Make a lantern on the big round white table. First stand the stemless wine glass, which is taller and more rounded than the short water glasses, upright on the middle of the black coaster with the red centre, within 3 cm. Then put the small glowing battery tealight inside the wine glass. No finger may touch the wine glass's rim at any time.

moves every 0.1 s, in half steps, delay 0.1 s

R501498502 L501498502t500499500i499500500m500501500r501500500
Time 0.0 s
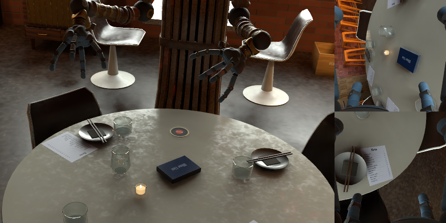C528 R416694704507571430400509499195t500390679i609500679m500609679r391500679e479668829 L553699698421553470489536593195t500610679i610500679m500390679r390500679e600668823

R501486502 L488494491t500494500i494500500m500506500r506500500
R501466502498502501500 L471490475503498500500t500488500i488500500m500512500r512500500
R501442502497502502500 L453484458510490503500t500489500i488500500m500512500r512500500
R502422503496504505500 L439480446519482505500t500491500i489500500m500511500r511500500
R502412503496506505500 L431476442525480506500t500494500i489500500m500511500r511500500
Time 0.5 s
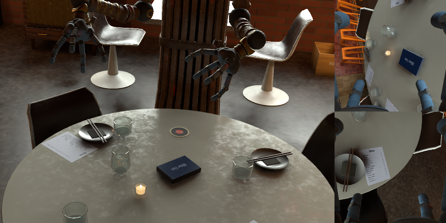C528 R416682704504570429400507501195t500390679i609500679m500609679r391500679e478668828 L543696689422553469481528594173t500597679i596500679m500404679r404500679e600668815

R504408502496506505500 L432476441526478505500t500495500i489500500m500511500r511500500
R503410500494504505500 L432476441526476505500t500495500i489500500m500511500r511500500
R501416502494504505500 L434476442528476507500t500493500i489500500m500511500r511500500
R502432503497504502500 L434476442526476508500t500492500i489500500m500511500r512500500
R502450503498502501500 L435476441525474506500t500491500i488500500m500512500r512500500
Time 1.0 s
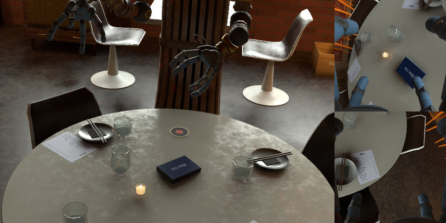C528 R416660704498567426400503506195t500390679i609500679m500609679r391500679e475667823 L524690672425558467460501592147t500587679i580500679m500420679r420500679e598666796

R501470502 L432476441526476505500t500491500i488500500m500512500r512500500
L434476442528476507500t500491500i495500500m500505500r505500500
L434476442528476507500t500491500i495500500m500505500r505500500
L434476442528476507500t500491500
L434474442526476508500t500497500i499500500m500501500r501500500
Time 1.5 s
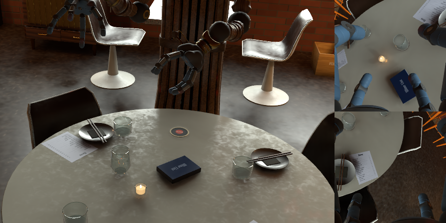C528 R416656704497567426400503506195t500390679i609500679m500609679r391500679e474667822 L505684655429563467441474577122t500573679i569500679m500431679r431500679e592660774

L434476442525476506500t500496500i489500499m500511499r511500499
L435476441526476505500i499500500m500501500r501500500
L435476441528476507500t500495499i495500499m500505499r505500499
L435474441525476506500t500498499i504500500m500496500r496500500
L435474441522478506500t500499500
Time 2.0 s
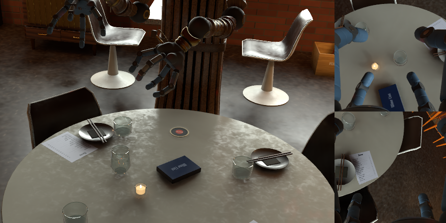C528 R416656704497567426400503506195t500390679i609500679m500609679r391500679e474667822 L485678638433567468429453552112t500568678i564500678m500436678r436500678e580647752

L444478450515486504500
L459484466507492502500
L478488481
L495494494
L504498502500500500500
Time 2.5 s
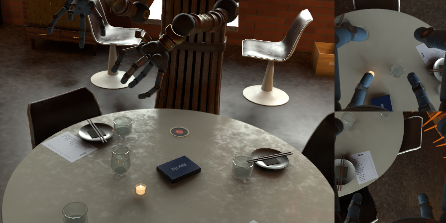C528 R416656704497567426400503506195t500390679i609500679m500609679r391500679e474667822 L475675629434568469426448543115t500568679i567500679m500433679r433500679e572637743

hold
hold
R501498502 L503498500
hold
R502496503
hold
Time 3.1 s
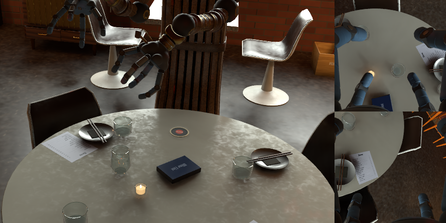C528 R416656704497567426400503506195t500390679i609500679m500609679r391500679e474667822 L475675629434568469426448543115t500568679i567500679m500433679r433500679e572637742

hold
hold
R504500502 L502500503
R504506502e498510497 L502508503e501504494
R502516503e496520495 L502518503e501516494
R502526503e496530495 L504526502e498524494
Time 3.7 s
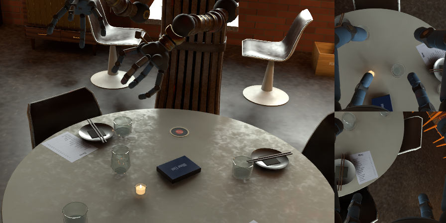C528 R416657704497567426400503506195t500390679i609500679m500609679r391500679e474670822 L475677629434568469426448543115t500568679i567500679m500433679r433500679e572639742

R503534500e499536496 L501532502e498530494
R501542502e499540498 L501540502e498534494
R504548502e501540502 L504548502e498536497
R501546504e501540502 L504546502e498536497
R504538502e499540498 L502538503e498536497
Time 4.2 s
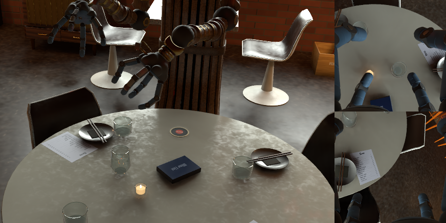C528 R416669704497567426400503506195t500390679i609500679m500609679r391500679e475680823 L475689629434568469426448543115t500568679i567500679m500433679r433500679e572650742

R504536502e496540495 L502536503e496534495
R502536503e498540497 L502538503e496534495
R501536502e496540495 L502536503e498534494
R503536500e496540495 L502536503e498534494
R504536502e496540495 L504536502e498534494
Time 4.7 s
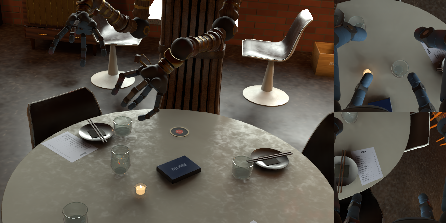C528 R416680704497567426400503506195t500390679i609500679m500609679r391500679e475692823 L475700629434568469426448543115t500568679i567500679m500433679r433500679e572661742

R502538503e498540497 L503538500e498536494
R502540503e498540497 L501540502e496536495
R501538502e498540497 L502538503e498536497
R501538502e498540497 L502538503e499536496
R504540502e498540497 L504538502e499536496
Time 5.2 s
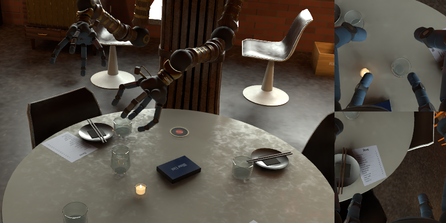C528 R416692704497567426400503506195t500390679i609500679m500609679r391500679e475703823 L475711629434568469426448543115t500568679i567500679m500433679r433500679e572672742

R504536502e498540497 L504536502e496536495
R501534502e496540495 L501536502e496534495
R501536502e496540495 L501536502e498534494
R502540503e499540498 L502538503e499536496
R504540502e499540498 L502538503e498536497
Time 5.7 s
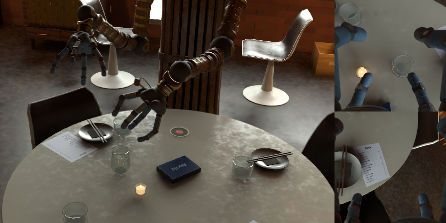C528 R416703704497567426400503506195t500390679i609500679m500609679r391500679e475714823 L475722629434568469426448543115t500568679i567500679m500433679r433500679e572684742

R503536500e498540497 L502538503e498536497
R501536502e496540495 L503536500e498534494
R501538502e498540497 L503538500e498536494
R502536503e496540495 L501536502e498536497
R502528503e494540492 L502528503e499536496
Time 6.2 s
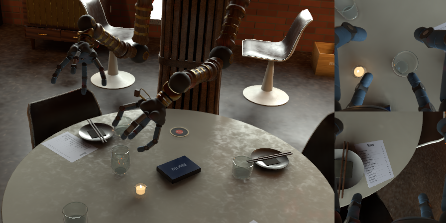C528 R416714704497567426400503506195t500390679i609500679m500609679r391500679e475726823 L475734629434568469426448543115t500568679i567500679m500433679r433500679e572695742

R503518500e496530491 L502516503e499526496
R503508500e497516492 L501508502e498512494
L501500502
hold
hold
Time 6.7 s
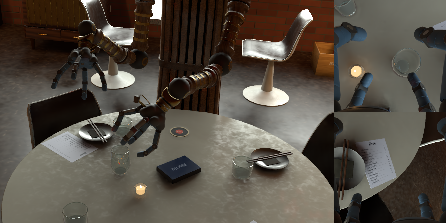C528 R416718704497567426400503506195t500390679i609500679m500609679r391500679e474730822 L475737629434568469426448543115t500568679i567500679m500433679r433500679e572699742

hold
L493506520500492500500
L482516539500484500500
L474536552500474500500
L473550553498470501500
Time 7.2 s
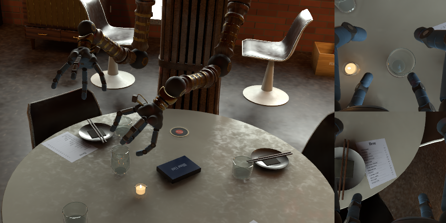C528 R416718704497567426400503506195t500390679i609500679m500609679r391500679e474730822 L472742635438568462422448534115t500568679i567500679m500433679r433500679e571705750

L480574533497478500500
L490592510
L496586498500498500500
L499570498t500497500i497500500m500503500r503500500
L500546500t500495500i495500500m500505500r505500500
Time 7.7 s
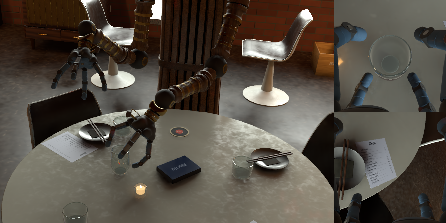C528 R416718704497567426400503506195t500390679i609500679m500609679r391500679e474730822 L468763638442568455419448526115t500568679i567500679m500433679r433500679e569708756

L501528502t500495500
L501510502t500495500i495500500m500505500r505500500
Lt500498500i498500500m500502500r502500500
Lt500494499i492500499m500508499r508500499
Lt500496500i496500500m500504500r504500500
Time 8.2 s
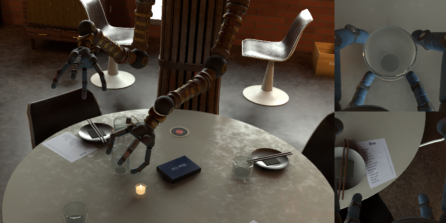C528 R416718704497567426400503506195t500390679i609500679m500609679r391500679e474730822 L468767638442568455419448526102t500561679i561500679m500439679r439500679e568708755

Lt500495500i496500500m500504500r504500500
Lt500496501i496500501m500504501r504500501
Lt500495500
Lt500495500i496500500m500504500r504500500
Lt500499500i495500500m500505500r505500500
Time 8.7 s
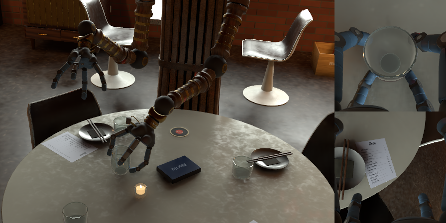C528 R416718704497567426400503506195t500390679i609500679m500609679r391500679e474730822 L468767638442568455419448526088t500554679i555500679m500446679r446500679e568708755

Li499500500m500505500r505500500
Lm500501500r501500500
Lt500493498i493500498m500506498r506500498
Lt500488497i485500496m500513496r513499496
Lt500485495i480500494m500519494r518500494
Lt500486496i481501495
hold
Lt500488497
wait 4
L504494502
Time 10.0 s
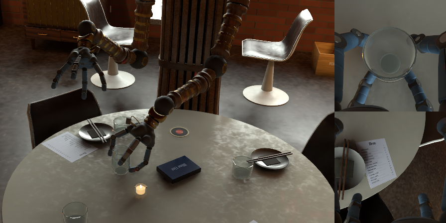C528 R416718704497567426400503506195t500390679i609500679m500609679r391500679e474730822 L468767638442568455418448526084t500552678i552499678m500448679r449500678e568708755

hold
L502496503
hold
hold
L506474508
L513454518i482503495m499518495r517499496
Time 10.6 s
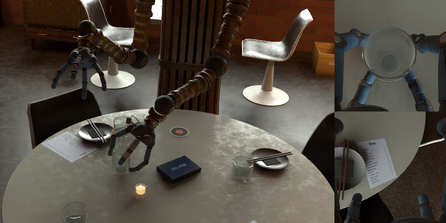C528 R416718704497567426400503506195t500390679i609500679m500609679r391500679e474730822 L468765639442568455418448526084t500552678i552499678m500448679r449500678e569709756

L532448539
L547456562
L558470576
L560484580
L562494581
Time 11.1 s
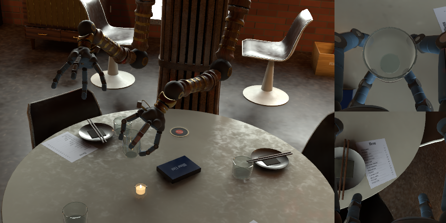C528 R416718704498567426400503506195t500390679i609500679m500609679r391500679e474730822 L481755656442568455418449526084t500552678i552499678m500448679r449500679e580721773

L562498581
L562500581
L563500583
L563500583
L562498581
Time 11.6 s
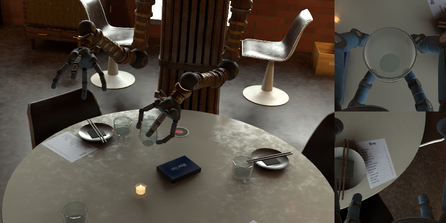C528 R416718704498567426400503506195t500390679i609500679m500609679r391500679e474730822 L498755678442568455419448526084t500552678i552499678m500448679r449500679e592729797

L562498581
L563500583
L563500583
L562500581
L562502581
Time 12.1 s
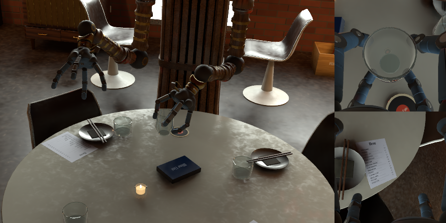C528 R416718704497567426400503506195t500390679i609500679m500609679r391500679e474730822 L515755701442568455419448526084t500552678i552499678m500448679r449500679e603730822

L562502581
L560506580
L554512572
L540518553
L524522532
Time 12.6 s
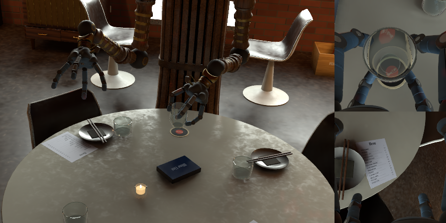C528 R416718704497567426400503506195t500390679i609500679m500609679r391500679e474730822 L529757720442568455419448526084t500552678i552499678m500448679r449500679e612726845

L511516514
hold
hold
hold
hold
Li482503495m498519495r517500495
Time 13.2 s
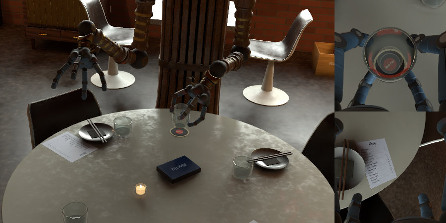C528 R416718704497567426400503506195t500390679i609500679m500609679r391500679e474730821 L530759722442568455419448526084t500552678i552499678m500448679r449500679e613725848

hold
hold
L501500502
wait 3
L501512502
L500526500
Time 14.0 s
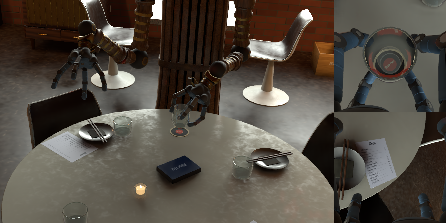C528 R416718704497567426400503506195t500390679i609500679m500609679r391500679e474730822 L530760722442568455419448526084t500552678i552499678m500448679r449500679e613725848

L500528500498500501500
L503520500
L503512500
L501508502t500491498i487503497m499514496r513499496
Lt500497499i495501499m500505499r505500499
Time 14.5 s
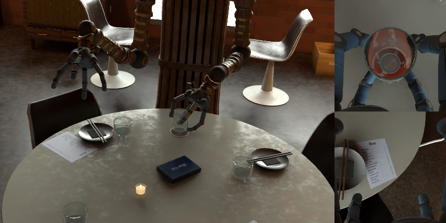C528 R416718704497567426400503506195t500390679i609500679m500609679r391500679e474730821 L530766721442568455419448527084t500552678i552499678m500448679r449500679e613725848

Lt500501500i501500500m500499500r499500500
Lt500501500i501500500r499500500
Lt500501500i502500500m500498500r498500500
Lt500502500i502500500m500498500r498500500
Lt500506500i505500500m500494500r493500500
Lt500513500i511501500m500489500r488500500
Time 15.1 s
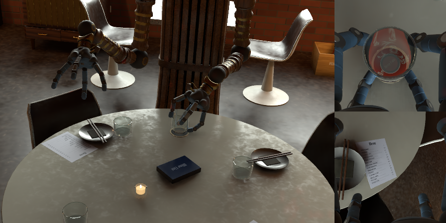C528 R416718704497567426400503506195t500390679i609500679m500609679r391500679e474730821 L530766721442568455419448527092t500556679i556499679m500444679r445500679e613725848

Lt500512500i512501500m500488500r487500500
Lt500508500
hold
hold
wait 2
Ri502500499r498500499
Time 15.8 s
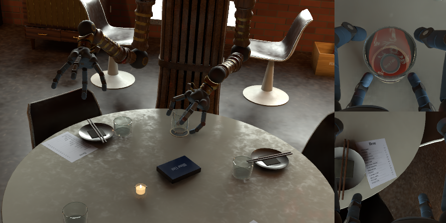C528 R416718704497567426400503506195t500390679i609500679m500609679r391500679e474730821 L530766721442568455419448527115t500568679i568500679m500433679r433500679e613725848

Ri512500495r488500495
Ri521500490r479500490
Ri529500483r471500483
Ri521500487r479500487
Ri515500490r485500490
Ri508500494r492500494
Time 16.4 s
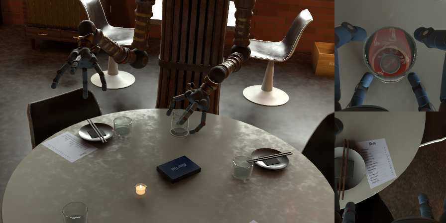C528 R416718704497567426400503506195t500390679i638500663m500609679r362500663e474730821 L530766721442568455419448527115t500568679i568500679m500433679r433500679e613725848

Ri506500495r494500495
hold
Ri505500496r495500496
Le514500492
Ri503500497r497500497 Le525500486
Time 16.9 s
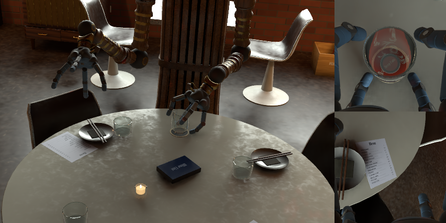C528 R416718704497567426400503506195t500390679i644500659m500609679r356500659e474730822 L530766721442568455419448527115t500568679i568500679m500433679r433500679e615725848

Le526500485
Le526500485
Le526500485
Le526500485
Le525500483
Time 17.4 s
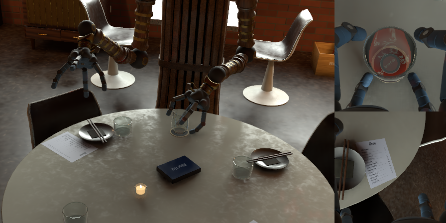C528 R416718704497567426400503506195t500390679i646500657m500609679r354500657e474730822 L530766721442568455419448527115t500568679i568500679m500433679r433500679e622724844

Le525498483
Le525498483
Le525498483
Le525498483
Le524498482
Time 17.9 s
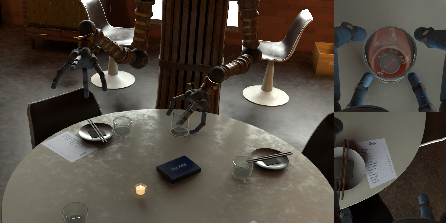C528 R416718704497567426400503506195t500390679i646500657m500609679r354500657e474730822 L530766721442568455419448527115t500568679i568500679m500433679r433500679e629724839

Le525498481
Le525496481
Le525496481
Le524496479
Le524496479
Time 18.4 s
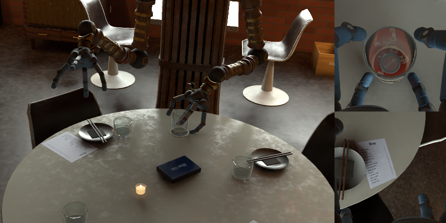C528 R416718704497567426400503506195t500390679i646500657m500609679r354500657e474730822 L530767721442568455419448527115t500568679i568500679m500433679r433500679e636723834

Le524494479
Le525494476
Le525494476
Le525494476
Le525494473
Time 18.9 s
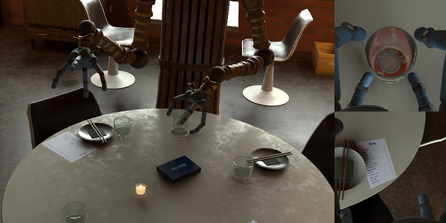C528 R416718704497567426400503506195t500390679i646500657m500609679r354500657e474730822 L530767721442568455419448527115t500568679i568500679m500433679r433500679e644721828

Le525492473
Le525492473
Le524490472
Le524490472
Le523490470
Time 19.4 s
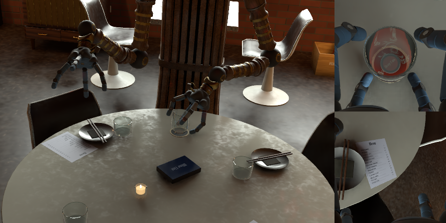C528 R416718704497567426400503506195t500390679i646500657m500609679r354500657e474730822 L530766721442568455419448527115t500568679i568500679m500433679r433500679e651719820

Le524490469
Le523488467
Le523488467
Rt500501500 Le522488466
R510498490t500506500m500494500 L500482500e516490475
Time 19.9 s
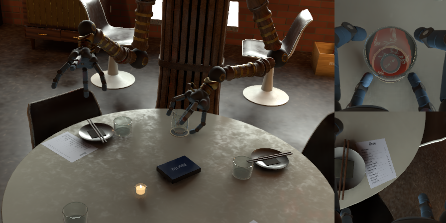C528 R416718704497567426400503506195t500390679i646500657m500609679r354500657e474730822 L530767721442568455419448527115t500568679i568500679m500433679r433500679e657715811

R523498470501500502500t500512500m500489500 L501458502e509494486
R538500448506500501500t500512500m500489500 L500432503e503498490
R551502431508498501500t500509500m500489500 L500408500e497500490
R558500421511498502500t500506500m500489500 L504396499e493502488
R561500418514498499500t500504500m500489500 L509396498500498500500e491504484
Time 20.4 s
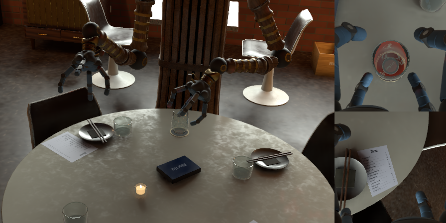C528 R426719691498570429400502505171t500405679i646500657m500595679r354500657e471728812 L530749721442568455419448527115t500568679i568500679m500433679r433500679e658715808

R560500417516498501500t500505500m500489500 L526402491500498497500e492504483
R558500418516498501500t500506500m500489500e478476421 L550414480502496493500e497500482
R561498418516496501500t500508500m500489500e478472421 L567426472502494489500e500498480
R559498420514496502500t500508500m500489500 L574434469502494486500e500498477
R559498420513498500500t500508500m500489500 L580438467503494488500e501498474
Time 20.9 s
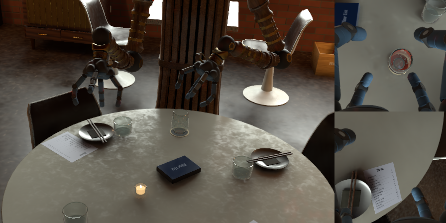C528 R442720667499581441400501503145t500414679i646500657m500579679r354500657e466721789 L543725716448572454415453523115t500568679i568500679m500433679r433500679e658714803

R560498417514498499500t500508500m500489500 L582440465503494488500e503496470
R560500417514496499500t500508500m500488500 L582442465502492486500e504492462
R558500418514496502500t500508500m500488500 L581444464502492486500e508486454
R557498419514498502500t500508500m500488500 L581444464502494486500e516478448
R561498418514498499500t500509500m500488500 L582442465502494486500e528468444
